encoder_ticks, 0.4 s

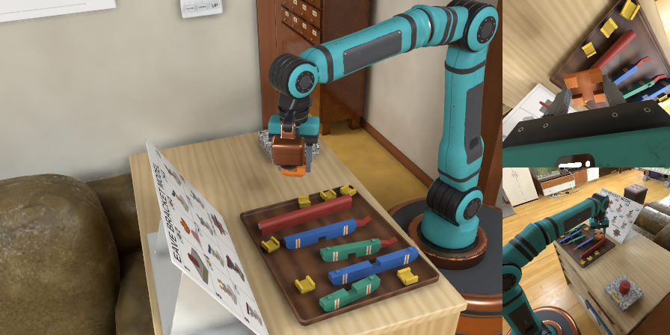R joints -12 4 91 1 85 -47, 685 135 151, 0 1 -100, -86 51 0, 55. Camera 1067 1052 764, -24 -82 -53, -95 32 -6
1911,2091,3085,2054,3011,1508,55

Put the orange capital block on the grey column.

2041,2027,3141,2047,3020,1740,47
